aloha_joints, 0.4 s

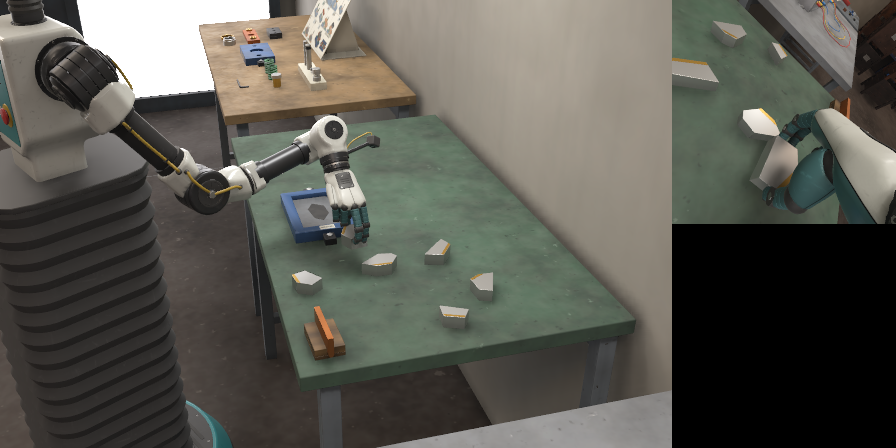R joints 29 10 71 -29 -108 97, 468 -414 75, 0 0 -100, -34 -94 1, 58, tips 15 10 124, 24 83 125, 6 83 125, -10 43 56, -22 42 51. Torso joints 440. Base. Camera -508 -1566 918, 55 68 -48, 77 -64 -3
[0.506, 0.167, 1.237, -0.511, -1.883, 1.693, 0.61, 0.015, 0.010, 0.124, 0.024, 0.083, 0.125, 0.006, 0.083, 0.125, -0.010, 0.043, 0.056, -0.022, 0.042, 0.051, 0.440, 0.000, 0.000, 0.000]

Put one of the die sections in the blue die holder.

[0.683, -0.058, 0.964, -0.655, -1.892, 1.890, 0.46, 0.016, 0.038, 0.119, 0.023, 0.069, 0.123, 0.006, 0.069, 0.122, -0.010, 0.043, 0.056, -0.021, 0.041, 0.052, 0.440, 0.000, 0.000, 0.000]
